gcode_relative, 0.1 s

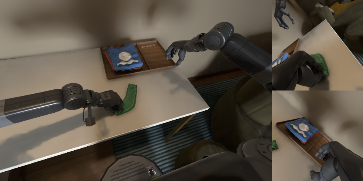R 503 -318 954, 8 9 -99, 97 21 10, 43, tips 15 18 124, 21 76 125, 4 76 125, -13 76 122, -28 79 109. L 388 3 807, 3 -14 -99, -19 97 -14, 0, tips 15 -41 122, 20 -56 125, 4 -56 125, -13 -52 122, -28 -54 109. Base. Head -17 49. Camera 109 15 1325, 56 -22 -80, -30 -95 5

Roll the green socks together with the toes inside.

T1 G91 G1 X-0.1 Y0.3 Z0.2 A0.0 B0.0 C0.0 S43.1
T2 G91 G1 X-0.1 Y-0.7 Z1.5 A1.6 B0.2 C0.3 S0.0
T2 M100 (thumb) 0.5 -1.0 0.1
T2 M100 (little) 0.0 0.9 0.0
